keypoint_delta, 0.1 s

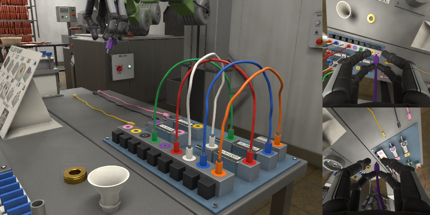R -158 34 959, 5 94 -34, 99 0 14, 22, tips 18 -19 147, 18 19 146, -18 11 147, -18 -8 146. L -142 26 740, -3 100 -5, -80 1 61, 23, tips 18 20 147, 18 -19 146, -18 -9 146, -18 10 146. Base. Camera 355, 0 29 96, 100 0 0

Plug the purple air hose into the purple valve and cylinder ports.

R498499503505501500496501498t500500500i500500500m500445448r500553448 L498499503504500496496500502t500500500i500501500m500552450r500448450 B488522502
